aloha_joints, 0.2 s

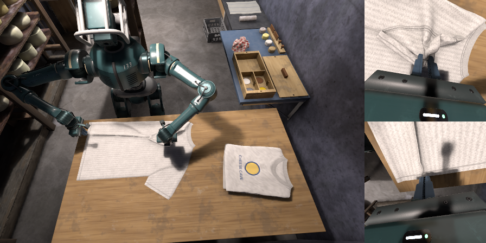R joints 93 77 -119 134 -103 74 -31, 274 -293 63, -11 0 -99, 99 -1 -11, 3. L joints 89 47 -115 105 -80 76 -128, 358 221 47, -34 0 -94, 2 100 -1, 14. Torso joints 406. Base. Camera 857 296 1060, -52 2 -85, 7 100 -3
[1.562, 0.824, -2.014, 1.829, -1.392, 1.334, -2.230, 0.13, 1.618, 1.336, -2.082, 2.330, -1.800, 1.287, -0.544, 0.03, 0.406, 0.000, 0.000, 0.000]

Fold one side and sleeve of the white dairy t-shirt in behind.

[1.559, 0.823, -2.015, 1.827, -1.394, 1.332, -2.230, 0.30, 1.618, 1.336, -2.082, 2.330, -1.800, 1.286, -0.544, 0.06, 0.406, 0.000, 0.000, 0.000]
